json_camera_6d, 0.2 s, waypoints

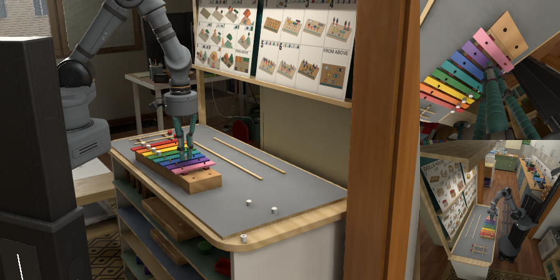R -79 48 1468, 5 95 30, 49 24 -84, 13. Base. Camera 586, -4 -95 -31
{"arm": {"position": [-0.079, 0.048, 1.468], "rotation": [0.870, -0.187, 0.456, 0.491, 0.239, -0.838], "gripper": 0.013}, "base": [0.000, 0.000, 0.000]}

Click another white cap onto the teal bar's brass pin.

{"arm": {"position": [-0.120, 0.037, 1.500], "rotation": [0.870, -0.183, 0.458, 0.491, 0.245, -0.836], "gripper": 0.008}, "base": [0.000, 0.000, 0.000]}
